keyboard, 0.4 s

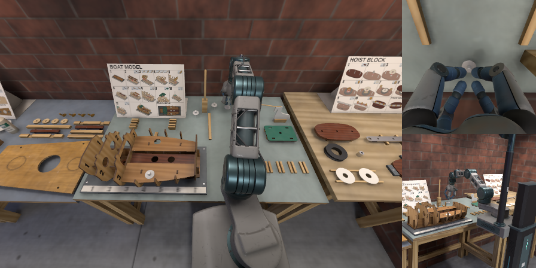R 171 637 766, 0 98 20, -70 -14 70, 22, tips 0 -20 157, 20 0 158, 0 20 157, -20 0 157. Base. Head 0 52. Camera 665, 0 78 62, 100 0 0

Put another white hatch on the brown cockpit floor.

> f33 w7 x1
